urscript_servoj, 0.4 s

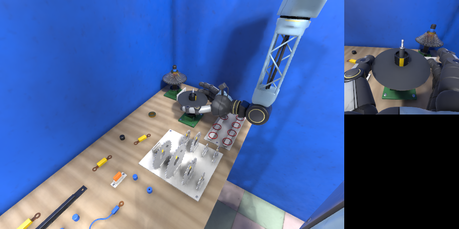R joints 38 90 4 100 -61 -82 79, 689 -142 118, 89 41 -18, 42 -91 0, 134, tips 0 -80 177, 30 94 176, 0 77 179, -30 99 175. Torso joints 856. Camera 184 282 597, 64 -39 -66, -53 -85 -1
servoj([0.6611, 1.5724, 0.0638, 1.7500, -1.0590, -1.4244, 1.3803])
rq_move(31)
set_thumb([0.000, -0.080, 0.177])
set_index([0.030, 0.094, 0.176])
set_middle([0.000, 0.077, 0.179])
set_ring([-0.030, 0.099, 0.175])
set_torso([0.856])

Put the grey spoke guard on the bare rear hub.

servoj([0.6606, 1.5909, 0.0636, 1.7290, -1.0592, -1.4228, 1.3818])
rq_move(56)
set_thumb([0.000, -0.066, 0.179])
set_index([0.030, 0.095, 0.176])
set_middle([0.000, 0.054, 0.182])
set_ring([-0.030, 0.100, 0.174])
